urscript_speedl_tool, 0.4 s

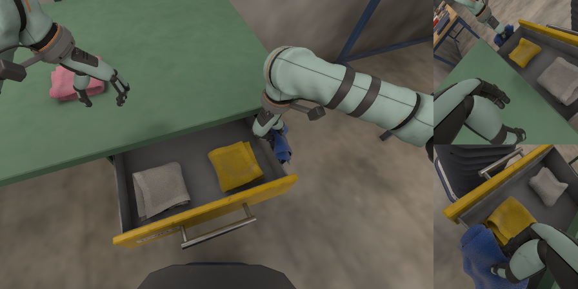R 147 453 298, 51 84 18, -79 54 -28, 5, tips 14 23 105, 19 40 105, 4 41 105. L -237 334 306, -24 97 -9, -91 -26 -34, 46, tips 13 -10 104, 17 -68 105, 3 -69 105. Base. Head 0 45. Camera 1252, 0 86 51, 100 0 0

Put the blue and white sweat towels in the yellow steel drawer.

speedl(in_tool([0.003, 0.084, -0.025, 0.07, 0.00, 0.00]), a=5) # right
rq_move(255) # right
set_thumb([0.000, 0.000, 0.000]) # right
set_index([0.000, 0.000, 0.000]) # right
set_middle([0.000, 0.000, 0.000]) # right
speedl(in_tool([-0.115, 0.031, 0.013, 0.00, 0.00, 0.00]), a=5) # left
rq_move(109) # left
set_thumb([0.000, 0.000, 0.000]) # left
set_index([0.000, 0.000, 0.000]) # left
set_middle([0.000, 0.000, 0.000]) # left
set_base([0.000, 0.000, 0.000])
set_head([0.00, 0.00])
